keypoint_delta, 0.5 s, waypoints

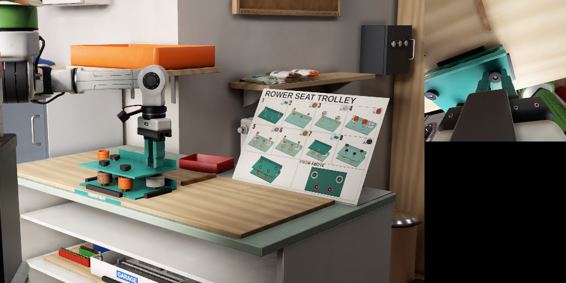R -156 358 1710, 0 100 0, 63 0 -78, 27. Base. Camera 449, 0 17 98, 100 0 0

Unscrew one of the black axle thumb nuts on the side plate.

R500500500496501455504501546 B500500500
